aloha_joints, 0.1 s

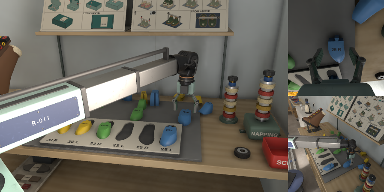R joints 0 93 186 183 0 -93 -26, 878 1 52, 0 0 -100, 44 -90 0, 76. Torso joints 531. Base. Camera 38 -641 532, 63 68 -37, 73 -68 -2
[-0.001, 1.617, 0.186, 0.183, 0.000, -1.619, -0.458, 0.79, 0.531, 0.000, 0.000, 0.000]

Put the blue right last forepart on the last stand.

[0.001, 1.597, 0.185, 0.182, 0.000, -1.599, -0.461, 0.79, 0.531, 0.000, 0.000, 0.000]
